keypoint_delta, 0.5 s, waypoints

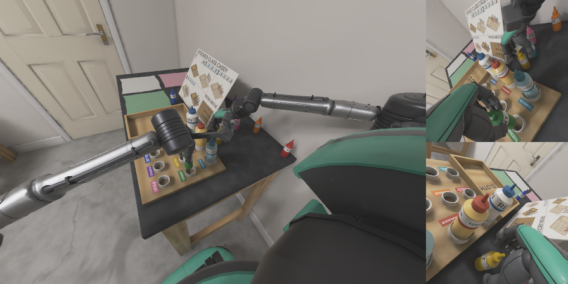R 59 416 474, 1 100 1, -72 0 69, 55, tips 15 12 125, 21 81 126, 4 82 126, -12 81 122, -28 84 109. L -55 363 291, 1 100 1, 12 1 -99, 24, tips 15 -26 125, 21 -64 126, 4 -65 125, -12 -59 122, -28 -61 109. Base. Head -35 40. Camera 485, 5 71 70, 100 -7 0

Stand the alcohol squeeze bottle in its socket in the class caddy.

R500513500500500499500500499t500500500i500500500m500500500r500500500l500500500 L504512501499501515502501485t500495499i499503499m500503499r500500500l500499500 B500500500
